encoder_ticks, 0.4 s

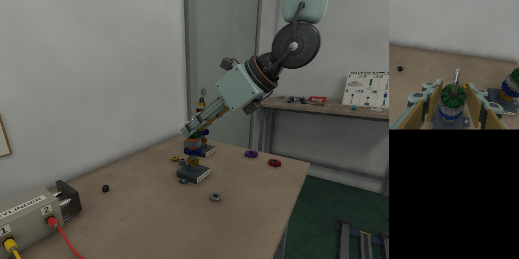R joints 53 39 134 122 46 7, 618 -435 167, 77 0 -64, 0 -100 0, 48. Torso joints 164. Camera 266 49 351, 56 -77 -30, -81 -58 -2
2650,2496,3573,3439,2577,2132,48,164

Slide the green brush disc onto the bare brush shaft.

2648,2497,3573,3445,2573,2128,38,164
